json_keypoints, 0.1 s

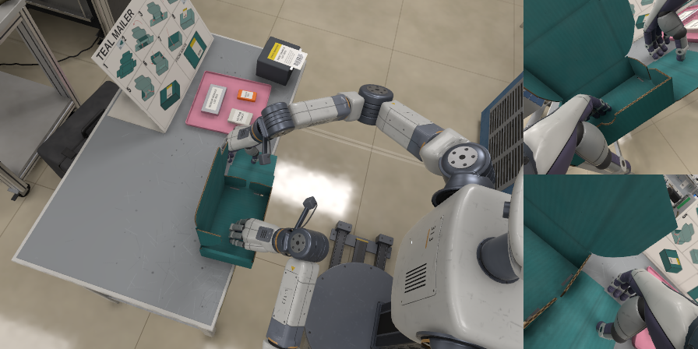R 584 -224 18, -11 -2 -99, 98 14 -11, 54, tips 15 13 124, 21 83 125, 4 81 125, -13 81 122, -28 83 109. L 478 -22 12, 12 -14 -98, -99 0 -13, 92, tips 15 6 124, 21 -100 126, 4 -101 125, -12 -101 122, -28 -99 105. Base. Camera 435 288 994, 7 -44 -89, -95 -30 7
{"right": {"points": [597.2, -222.2, 137.6, 548.1, -229.7, 22.3, 620.8, -219.0, 14.3], "thumb": [14.7, 12.8, 124.3], "index": [21.3, 82.9, 125.4], "middle": [3.9, 80.5, 125.3], "ring": [-12.6, 81.1, 121.7], "little": [-27.8, 83.3, 109.1]}, "left": {"points": [462.9, -5.2, 130.1, 422.4, -21.9, 5.2, 533.4, -22.2, 19.3], "thumb": [15.1, 6.4, 124.0], "index": [21.1, -100.4, 125.8], "middle": [4.1, -100.6, 125.4], "ring": [-12.1, -100.8, 121.9], "little": [-27.7, -98.8, 105.2]}, "base": [0.0, 0.0, 0.000]}

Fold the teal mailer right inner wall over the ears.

{"right": {"points": [583.0, -226.2, 131.5, 532.9, -230.5, 16.7, 604.3, -224.2, 8.0], "thumb": [14.5, 12.8, 124.3], "index": [21.8, 80.3, 125.5], "middle": [3.9, 80.4, 125.3], "ring": [-12.6, 80.9, 121.7], "little": [-27.7, 83.1, 109.1]}, "left": {"points": [469.7, -4.8, 117.4, 422.9, -21.5, -5.1, 533.2, -22.3, 2.8], "thumb": [15.1, 6.5, 124.0], "middle": [4.1, -97.5, 127.6], "ring": [-12.1, -100.9, 121.9], "little": [-27.9, -100.5, 104.9]}}
